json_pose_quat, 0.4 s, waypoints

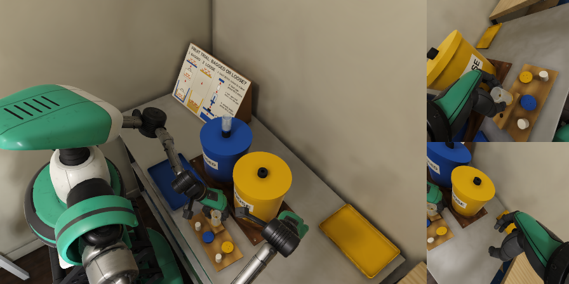R 469 -383 1085, -4 -2 -100, 86 50 -4, 44, tips 15 17 124, 24 76 125, 7 76 125, -10 40 66, -21 39 59. L 391 -154 874, -1 0 -100, -89 45 1, 28, tips 15 -25 124, 24 -68 125, 7 -67 125, -10 -40 60, -21 -40 54. Base. Camera 154 -632 1898, 28 59 -76, 90 -43 0
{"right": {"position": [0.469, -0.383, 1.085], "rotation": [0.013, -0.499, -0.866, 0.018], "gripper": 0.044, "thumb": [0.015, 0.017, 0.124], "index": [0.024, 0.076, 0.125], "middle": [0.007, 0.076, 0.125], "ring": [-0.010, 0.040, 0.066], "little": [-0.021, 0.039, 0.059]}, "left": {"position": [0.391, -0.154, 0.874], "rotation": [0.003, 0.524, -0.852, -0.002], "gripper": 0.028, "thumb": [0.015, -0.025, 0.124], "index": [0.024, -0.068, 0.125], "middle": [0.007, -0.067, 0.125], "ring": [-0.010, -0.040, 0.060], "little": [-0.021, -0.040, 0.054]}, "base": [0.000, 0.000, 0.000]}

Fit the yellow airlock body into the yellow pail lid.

{"right": {"thumb": [0.015, 0.018, 0.124], "middle": [0.006, 0.076, 0.125], "ring": [-0.010, 0.040, 0.065], "little": [-0.021, 0.040, 0.059]}, "left": {"position": [0.403, -0.153, 0.949], "rotation": [0.003, 0.520, -0.854, -0.001], "gripper": 0.013, "thumb": [0.017, -0.047, 0.117], "index": [0.023, -0.056, 0.122], "middle": [0.006, -0.056, 0.121], "ring": [-0.010, -0.042, 0.056], "little": [-0.022, -0.042, 0.051]}}
